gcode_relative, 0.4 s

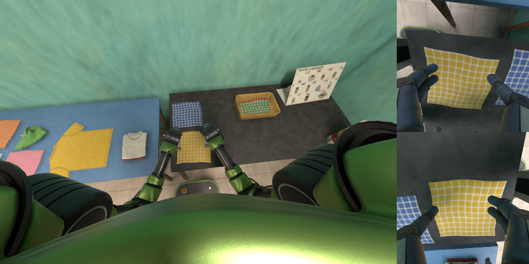R 442 -100 118, 0 0 -100, -100 0 0, 92, tips 0 -55 146, 12 53 147, -12 54 147. L 441 97 117, 0 0 -100, 100 0 0, 91, tips 0 55 145, 12 -54 147, -12 -54 147. Base. Camera 94 -7 962, 43 -5 -90, -11 -99 0

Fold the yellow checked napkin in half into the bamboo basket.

T1 G91 G1 X-4.4 Y-1.9 Z-16.7 A0.0 B0.1 C-1.3 S92.6
T2 G91 G1 X-0.5 Y-2.6 Z-16.5 A0.0 B0.1 C-1.2 S91.4
